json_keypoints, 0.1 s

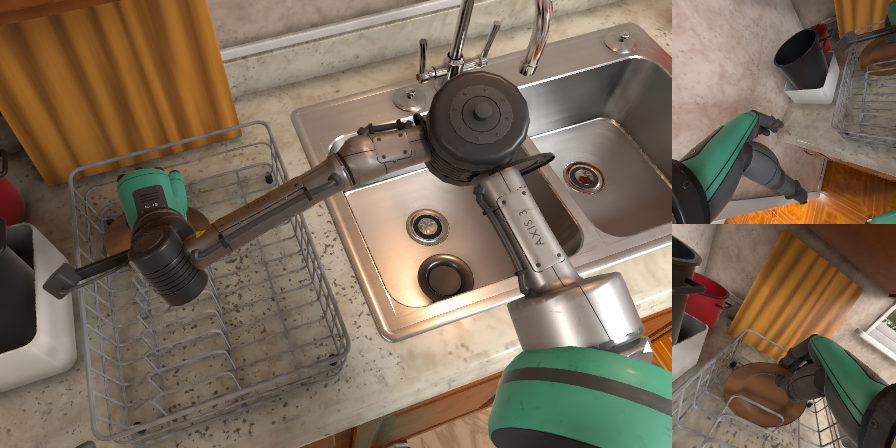R 618 -240 333, 37 -18 -91, 65 -64 39, 0, tips 16 43 123, 22 55 125, 5 56 124, -12 55 120, -27 55 108. L 443 103 452, 0 0 -100, -100 0 0, 96, tips 15 12 123, 21 -106 124, 4 -106 125, -13 -107 122, -28 -104 102. Camera 220 -18 914, 23 -47 -85, -90 -43 -1
{"right": {"points": [573.7, -218.3, 442.3, 611.7, -233.5, 329.0, 624.8, -246.4, 336.9], "thumb": [15.8, 42.7, 122.6], "index": [21.9, 55.5, 124.9], "middle": [4.8, 55.9, 123.7], "ring": [-11.9, 55.4, 119.9], "little": [-26.8, 55.4, 108.3]}, "left": {"points": [443.2, 103.4, 572.1, 385.1, 102.9, 452.2, 501.1, 103.3, 452.1], "thumb": [15.1, 12.0, 123.1], "index": [21.1, -105.7, 124.2], "middle": [4.0, -106.2, 125.3], "ring": [-12.5, -106.9, 121.6], "little": [-28.1, -104.4, 102.2]}}

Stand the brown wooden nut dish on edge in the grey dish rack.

{"right": {"points": [573.3, -216.9, 433.4, 611.3, -232.1, 320.2, 624.4, -245.0, 328.1], "thumb": [21.0, 71.4, 107.4], "index": [19.4, 35.0, 115.0], "middle": [4.7, 48.7, 119.9], "ring": [-11.8, 55.1, 119.9], "little": [-27.6, 55.1, 108.2]}, "left": {"points": [443.1, 103.4, 572.2, 385.0, 102.9, 452.2, 501.0, 103.3, 452.1]}}
